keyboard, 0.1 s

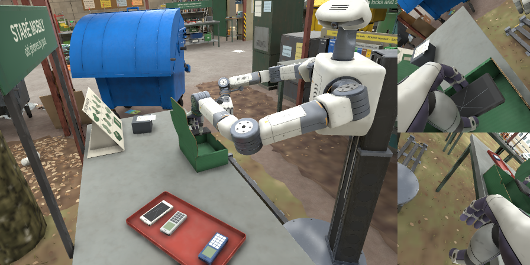R 145 648 1443, 0 99 -14, 3 -14 -99, 52, tips 15 13 124, 21 80 125, 4 80 126, -13 80 121, -28 83 109. L -39 571 1166, -1 100 2, 37 2 -93, 54, tips 15 -12 124, 23 -81 126, 6 -81 125, -10 -43 56, -22 -42 51. Base. Camera 1499, -3 45 89, 100 6 0

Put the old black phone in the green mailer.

L> a2 f22 s1 q1 x15
